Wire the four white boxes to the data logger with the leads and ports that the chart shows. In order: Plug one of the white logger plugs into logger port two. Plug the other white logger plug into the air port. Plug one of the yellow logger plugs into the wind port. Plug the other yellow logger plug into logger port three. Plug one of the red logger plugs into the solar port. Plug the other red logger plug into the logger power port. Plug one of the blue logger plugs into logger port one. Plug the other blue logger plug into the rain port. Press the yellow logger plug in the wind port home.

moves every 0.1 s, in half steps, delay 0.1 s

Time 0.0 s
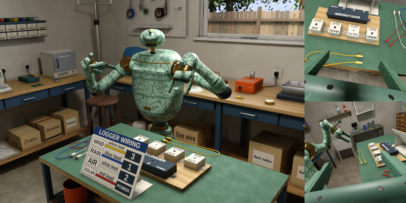C517 R430587710575510434434505425110e392640789 L533608642461575446426509567110e606618677

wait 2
L498498498500498502500
L495496493501494506500
L492494487501490508500
L490492481501486510500
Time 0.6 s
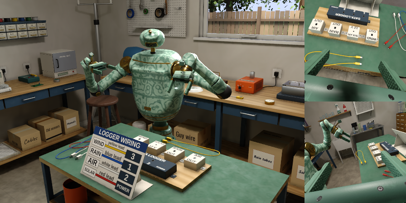C517 R430587710575510434434505425110e392640789 L533608641460574446424507564110e606617677

R500498502 L486490474500484514500
L484488468498480518500e499492494
L483486462499478522500e501486496
L482482456497476525500e501482496
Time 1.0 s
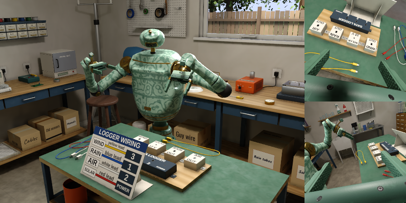C517 R430587710575510434434505425110e391640789 L529606635460570440416497554110e606615675

L481480448495474527500e497482492
L480476442492472529500e499482492
L480472436488472534500e499480494
L483468432486474534500e499478494
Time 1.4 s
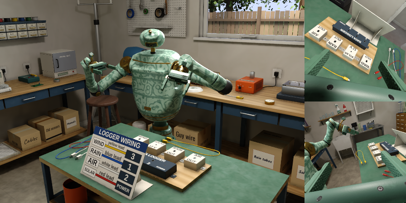C517 R430587710575510434434505425110e392640789 L525601623460559430409481536110e606610674

L487464429482476535500e501478496
L487460429476478535500e497478494
L489456429472482534500e499478496
L493454432470488532500e502474500
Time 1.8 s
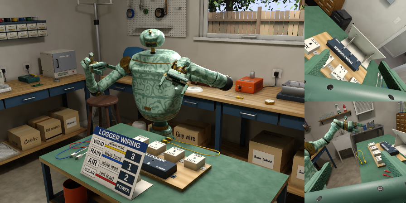C517 R430587710575510434433505426110e391640789 L522594607461539417411462524110e607603672

L494456438467494528500e502470502
L495458446467500524500e504474503
L494462454466506518500e506472503
L491472465467514510500
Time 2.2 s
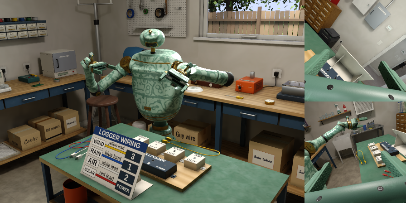C517 R430587710575510434434505425110e392640789 L521585594459511410419451531110e608597673

L493478477470520504500
L491492491476526499500e512466515
L488500504479532493500e512472517
L488510514484534488500e512480517
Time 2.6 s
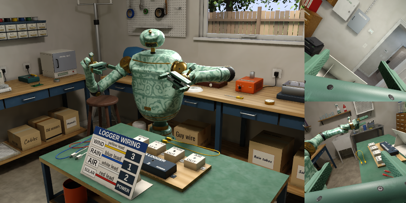C517 R430587710575510434434505425110e391640789 L519581590444492417427458553110e609590675

L489520524492534483500e512486517
L490526532495534478500e512490517
L495534537501532474500
L500542534504528471500
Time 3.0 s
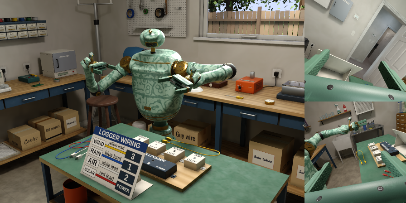C517 R430587710575510434434505425110e392640790 L517586596425497434438471573110e612587679

L508546531508524469500e512502517
L517552526512518466500e510506513
L531560518516508466500e507504511
L540562511516502466500e507504511
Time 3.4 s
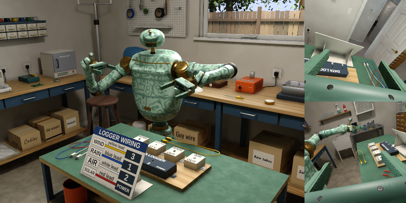C517 R430587710575510434434505425110e391640789 L519597601417520447444479580110e615587682

L549562504515496464500e507506511
L556558497516490466500e510510513
L561554492514484468500e505510507
L565548490514482470500e507510509
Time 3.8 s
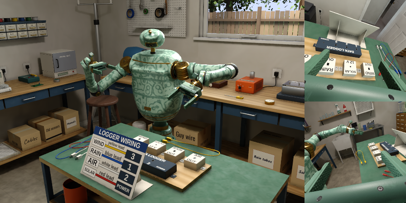C517 R430587710575510434434505425110e391640789 L530610602428545447435485575110e617588685

L567544487513480474500e505508507
L565536488511476476500e505508507
L563532488509476479500e502508504
L557522489508478483500e502508504
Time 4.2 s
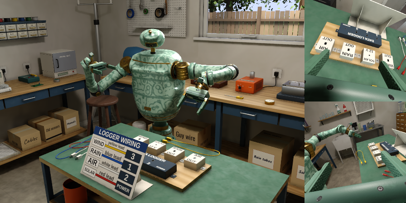C517 R430587710575510434434505425110e391640789 L544619599447562442422492562110e618590687

L549518492506480485500e502506504
L543514492504482487500e502510502
L535510493503484492500e502506504
L526506497503488494500e500502500
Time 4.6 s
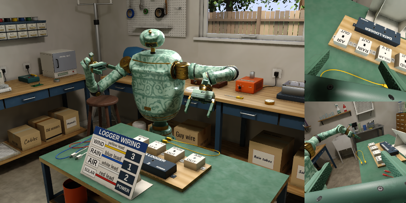C517 R430587710575510434434505425110e391640789 L555623596462569438414498550110e619592688

L518506500501492494500e500504500
hold
hold
hold
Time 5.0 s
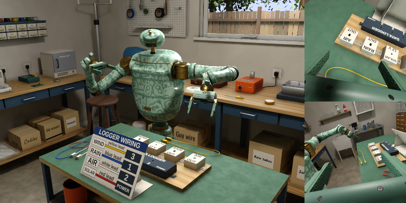C517 R430587710575510434434505425110e391640789 L558624596468571437411500546110e619592688

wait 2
B503499493
B508497479
L498500498 B513494462
B518492448
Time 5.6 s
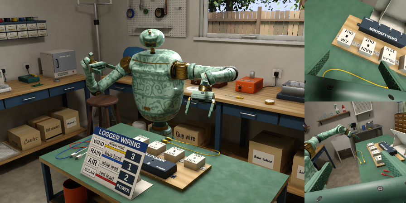C517 R428587711573510432431505427110e390640792 L552624594466570438412500548110e615592685

B522490439
B523489434
B523490433
B522491438
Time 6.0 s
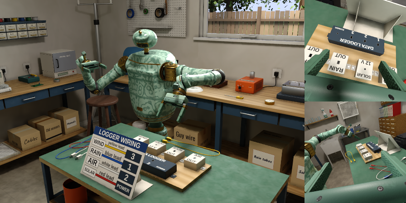C517 R408587722560510420420505440110e386640808 L511625585456571445422500563110e589592664

B518492449
B513494464
R505498502 B507497480
hold
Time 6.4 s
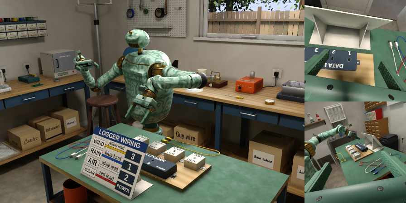C517 R393587735547509412412505453110e385640823 L473625584448571452433501574110e563592649

hold
hold
hold
hold
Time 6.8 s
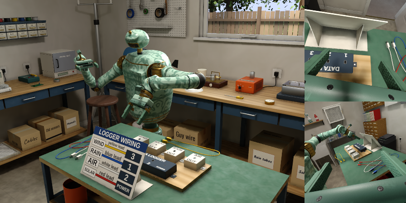C517 R393587736546510412411505454110e386640824 L471624584447571453434500575110e561592648

hold
hold
E510498
E534492
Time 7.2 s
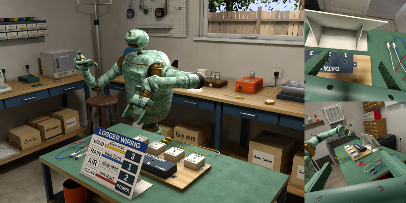C517 R393587736546510412411505454110e386640824 L471624584447570453434500575110e561592648

E562486
E579482
E574483
E549489
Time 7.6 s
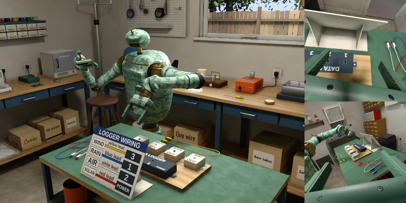C517 R393587736546510412411505454110e386640824 L471624584447570453434500575110e562592648

hold
hold
hold
hold
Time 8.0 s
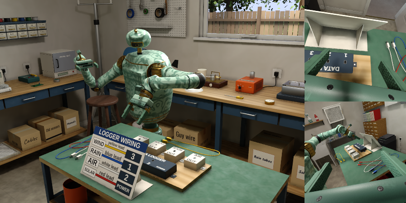C517 R393587736546510412411505454110e386640824 L471624584447571453434500575110e562592648

hold
hold
L497488490500500500481
L493476475500502500460
L486456451500502500460
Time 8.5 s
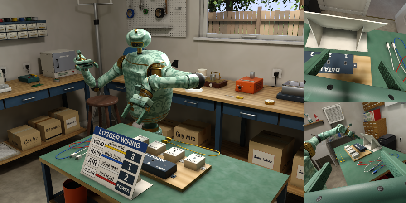C517 R393587736546510412411505454110e386640824 L471623583447571453434500575110e561592648

L481440428500502500460
L475444412500504500500
L472458405
L472478405498502500460
